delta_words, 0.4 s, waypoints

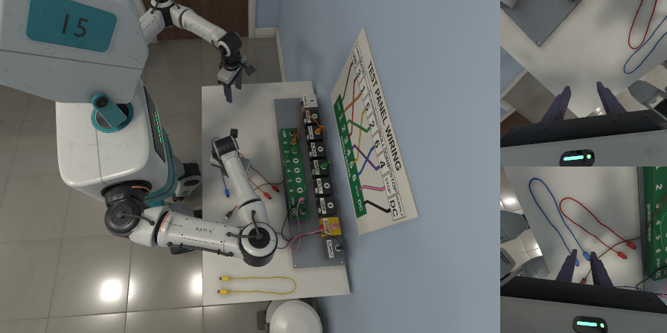R -54 981 337, 5 100 1, 94 -4 -33, 33. L -62 931 681, 0 100 0, -48 0 -88, 65. Base. Camera 1069, 1 93 36, 100 -1 0

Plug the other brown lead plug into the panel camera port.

R left 6 down 14 near 5 tipnear 1 ccw 4 tipleft 3 L right 0 B500500500
